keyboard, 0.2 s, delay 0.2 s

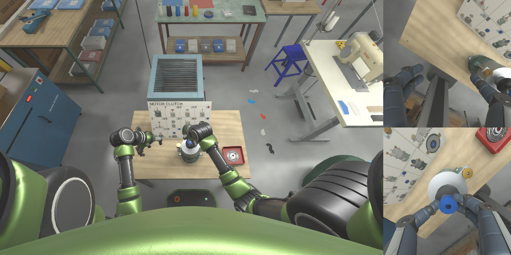R -7 834 338, 0 100 0, 72 0 -69, 23, tips 0 -20 146, 12 18 145, -12 22 146. L -218 799 283, 0 100 0, 86 0 51, 89, tips 0 54 145, 12 -53 146, -12 -53 146. Base. Head 0 63. Camera 1824, 0 89 45, 100 0 0

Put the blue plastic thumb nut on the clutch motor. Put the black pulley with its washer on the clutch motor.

R> r1 q22 z10 thumb 0 -4 0 index 0 4 0 middle 0 3 0
